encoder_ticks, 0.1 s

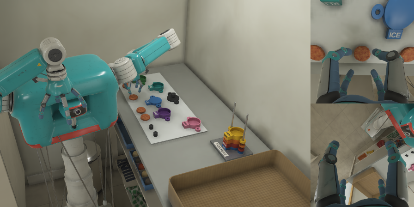R joints 112 40 -52 92 120 -115 -2, 345 -78 1313, 0 0 -100, 0 100 0, 126, tips 0 -73 123, 72 0 123, 0 72 123, -72 0 123. L joints 103 121 104 114 -91 -57 4, -275 457 933, 0 0 -100, 79 62 0, 65, tips 0 39 123, 40 0 123, 0 -39 123, -40 0 123. Torso joints 503. Base. Camera 1299 -241 1925, -74 40 -54, 47 88 0
3318,2504,1453,3100,3409,744,2028,126,0,-73,123,72,0,123,0,72,123,-72,0,123,3225,3430,3229,3340,1013,1401,2097,65,0,39,123,40,0,123,0,-39,123,-40,0,123,503,0,0,2048

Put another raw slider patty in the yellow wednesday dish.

3318,2504,1453,3100,3409,744,2028,126,0,-73,123,72,0,123,0,72,123,-72,0,123,3253,3462,3245,3321,1038,1440,2081,66,0,39,123,40,0,122,0,-40,123,-40,0,123,503,0,0,2048
